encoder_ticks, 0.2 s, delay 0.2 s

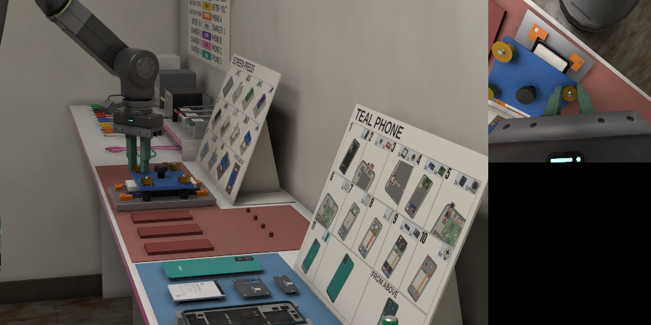R joints -21 32 100 0 49 162, 474 94 66, -1 0 -100, -64 77 0, 25. Torso joints 354. Base. Camera 206 -1673 498, 27 93 -23, 96 -28 1
1804,2406,3182,2050,2606,3886,25,354,0,0,2048

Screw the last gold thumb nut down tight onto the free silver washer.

1803,2407,3180,2050,2608,3903,36,354,0,0,2048
